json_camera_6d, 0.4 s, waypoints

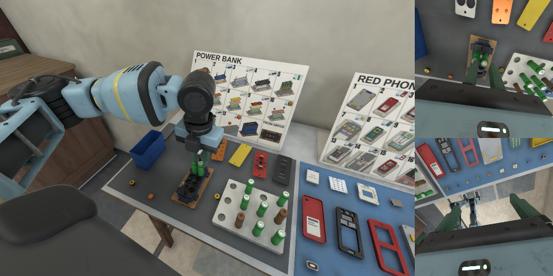R 389 185 149, 0 73 68, 88 32 -34, 110. L -21 62 479, -1 73 68, 91 28 -29, 25. Base. Head 28 43. Camera 465, 0 -73 -68
{"right": {"position": [0.389, 0.185, 0.149], "rotation": [0.473, -0.601, 0.645, 0.881, 0.323, -0.344], "gripper": 0.110}, "left": {"position": [-0.021, 0.062, 0.479], "rotation": [0.408, -0.621, 0.669, 0.913, 0.284, -0.292], "gripper": 0.025}, "base": [0.000, 0.000, 0.000], "head": [0.490, 0.752]}

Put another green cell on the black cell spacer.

{"right": {"position": [0.390, 0.185, 0.149], "rotation": [0.473, -0.601, 0.644, 0.881, 0.324, -0.344], "gripper": 0.110}, "left": {"position": [0.030, 0.058, 0.447], "rotation": [0.408, -0.622, 0.669, 0.913, 0.283, -0.293], "gripper": 0.030}, "base": [0.000, 0.000, 0.000], "head": [0.489, 0.752]}
